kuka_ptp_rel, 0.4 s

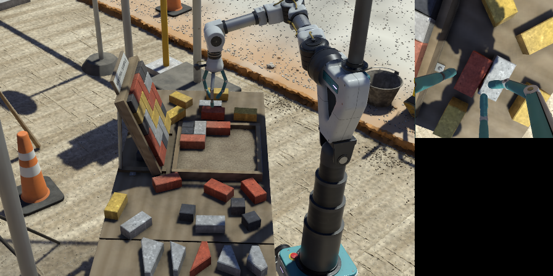R joints 78 105 -90 101 -89 77 -72, 307 -583 935, 0 0 -100, -38 -92 0, 51, tips 0 -65 200, 14 8 200, -14 8 199. Torso joints 406. Base. Camera 931 1558 2288, -22 -79 -58, -96 27 0

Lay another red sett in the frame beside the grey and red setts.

PTP_REL {A1 -1.38, A2 -1.29, A3 -2.09, A4 0.26, A5 -0.55, A6 -3.44, A7 1.02}
GRIP(50.9)
